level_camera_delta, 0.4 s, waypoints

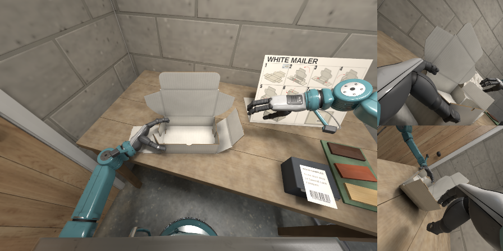R 266 371 348, -32 88 35, -93 -36 6, 59, tips 15 12 125, 21 85 126, 4 86 125. L -95 448 314, 100 4 0, -1 17 -99, 96, tips 15 16 121, 21 -110 122, 8 -111 124. Base. Head 0 52. Camera 521, 0 78 62, 100 0 0

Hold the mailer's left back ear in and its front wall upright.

R524520504501494502502t500497499i500499500m500499500 L500503500498500500499t500500500i500500500m496501501 B500500500 E501500
